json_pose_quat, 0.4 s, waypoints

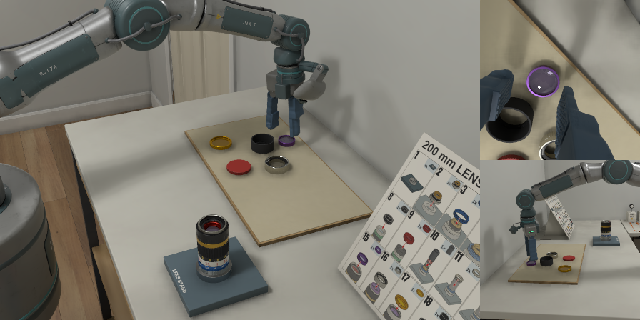R 789 67 55, 4 -11 -99, 46 -88 12, 54. Base. Camera 172 -1038 757, 33 78 -53, 92 -40 0
{"arm": {"position": [0.789, 0.067, 0.055], "rotation": [0.060, 0.970, 0.236, 0.004], "gripper": 0.054}, "base": [0.000, 0.000, 0.000]}

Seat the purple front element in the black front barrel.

{"arm": {"position": [0.795, 0.066, 0.025], "rotation": [0.058, 0.968, 0.245, 0.013]}}
